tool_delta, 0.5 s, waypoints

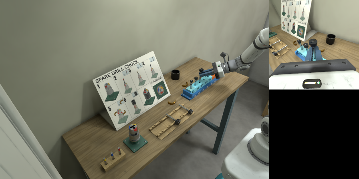R 352 677 972, -91 37 17, 18 0 98, 9. Base. Camera 1690, -6 61 79, 100 9 0

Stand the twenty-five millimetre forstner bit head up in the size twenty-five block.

R481501507500500500491 B500500500
